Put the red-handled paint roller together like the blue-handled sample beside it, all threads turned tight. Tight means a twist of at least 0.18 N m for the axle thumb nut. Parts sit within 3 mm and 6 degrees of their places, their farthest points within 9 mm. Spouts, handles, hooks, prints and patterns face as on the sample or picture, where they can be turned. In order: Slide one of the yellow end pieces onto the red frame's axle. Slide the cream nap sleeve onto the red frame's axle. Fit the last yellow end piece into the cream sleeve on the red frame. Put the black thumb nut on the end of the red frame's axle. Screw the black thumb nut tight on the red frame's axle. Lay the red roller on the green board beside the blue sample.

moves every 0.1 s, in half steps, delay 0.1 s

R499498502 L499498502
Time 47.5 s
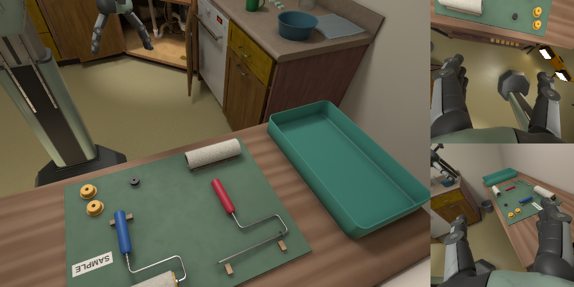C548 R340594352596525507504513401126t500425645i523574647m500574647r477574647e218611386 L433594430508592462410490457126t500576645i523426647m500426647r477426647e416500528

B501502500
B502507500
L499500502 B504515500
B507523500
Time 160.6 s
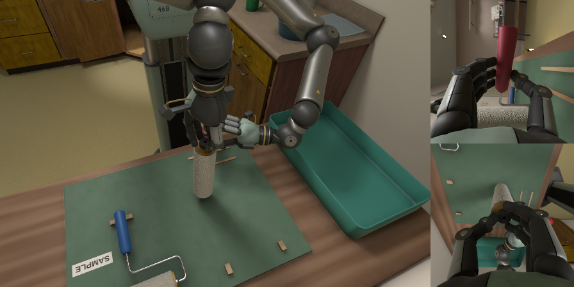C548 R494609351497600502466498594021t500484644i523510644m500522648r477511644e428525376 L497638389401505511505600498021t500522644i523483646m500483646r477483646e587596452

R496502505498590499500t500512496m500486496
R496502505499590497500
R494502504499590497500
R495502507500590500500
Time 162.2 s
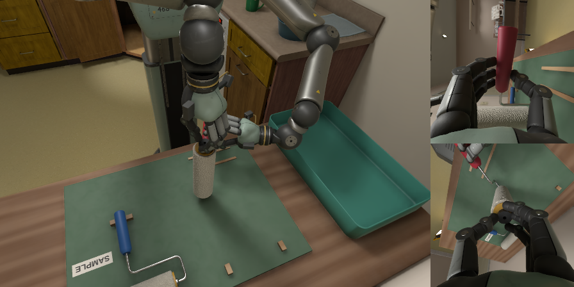C548 R493609353501600497572497431020t500485644i523509644m500523648r477510644e422530373 L497638388401505511505600498021t500522644i523483646m500483646r477483646e587596452

R500500504498588499500
R498500504498572499500
R498500504500556500500
R499502502500530500500
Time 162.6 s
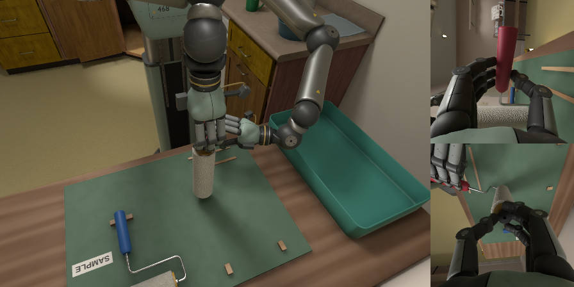C548 R493609353500600496525496403020t500485644i523509644m500523648r477510644e424529374 L497638388401505511505600498021t500522644i523483646m500483646r477483646e587596452

R499502502500510500500
hold
hold
R497500503500498500500t500506498m500490497e506484507
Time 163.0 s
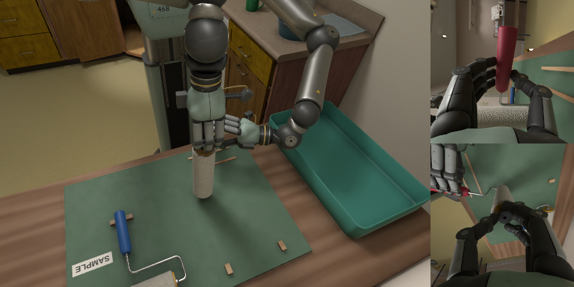C548 R493609353499600496521496402020t500485644i523509644m500523648r477510644e424529374 L497638388401505511505600498021t500522644i523483646m500483646r477483646e587596452

R497498503500496500500t500501500m500499500e505480509
R498498504500494500500t500499500i500501500m500501500r500501500e506486507
R499496502500492500500e507488505
R498496499500488500500t500499500i500502500r500502500e506486507
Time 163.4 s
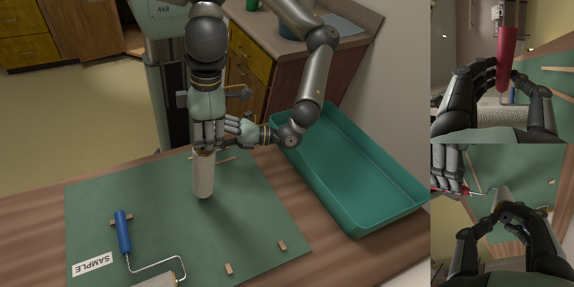C548 R493608353499600496524496403024t500484644i523509644m500526648r477510644e424525375 L497638388401505511505600498021t500522644i523483646m500483646r477483646e587596452

R498496499500480500500t500498500i500502500m500500499r500502500e505482509
R496496498502456501500t500495499i500505500m500503499r500505500e508464518
R496496498502428501500t500489500i500512501m500506499r500511501e507460520
R497496501502408501500t500485500i500516502m500507499r500515502
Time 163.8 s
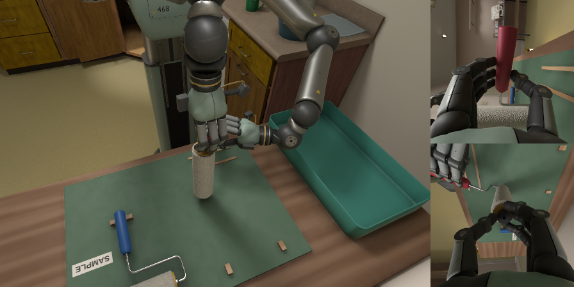C548 R493608353500600496554497416031t500479644i523514645m500528647r477515645e425518379 L497638388401505511505600498021t500522644i523483646m500483646r477483646e587596452

R497498501502394501500t500488501m500503500
R496500498502388501500t500494500i500508501m500500499r500508501
R496498498502386501500t500499501m500498500
R497498501502388501500i500502500m500497499e510480513
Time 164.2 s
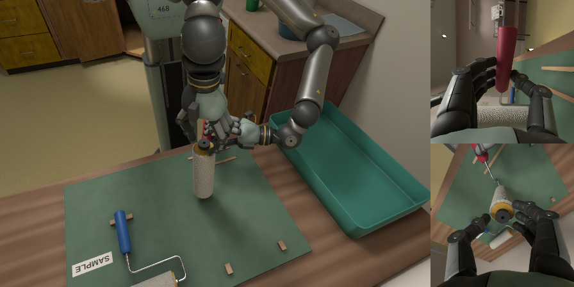C548 R493608352501600498598498483044t500469645i523527646m500531647r477527646e425514381 L497638388401505511505600498021t500522644i523483646m500483646r477483646e587596452

R497498501502390501500m500498500
R499498502502388501500i500501500e518478518
R500498500502388501500
R499498502502386501500e518492509
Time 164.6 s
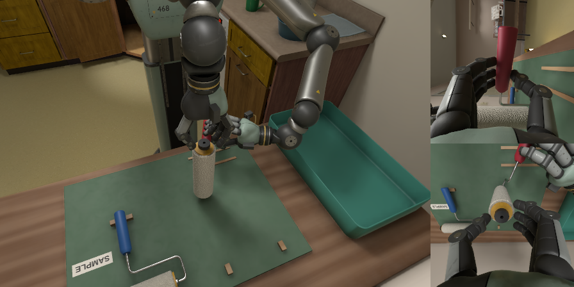C548 R493608352501600501579499562041t500470645i523528646m500529647r477528646e428509384 L497638388401505511505600498021t500522644i523483646m500483646r477483646e587596452

R497498501502388501500e513502501
R497500501502390501500e513506499
R499500502502390501500e512510496
R501498503502386501500e511516494
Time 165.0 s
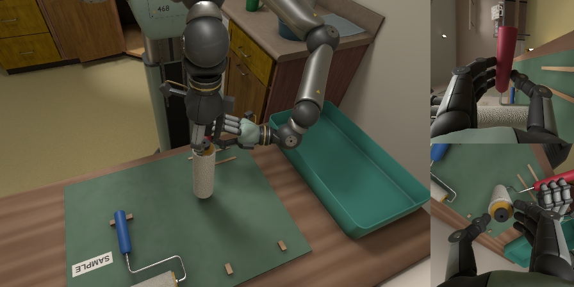C548 R494608352499600502507498600041t500470645i523528646m500529647r477528646e430509385 L497638388401505511505600498021t500522644i523483646m500483646r477483646e586596452

R499498502502386501500e511516494 Lt500468483m500518493
R499500502502386501500e512510496
R498500504502386501500e514500502
R498498504502388501500e512500503
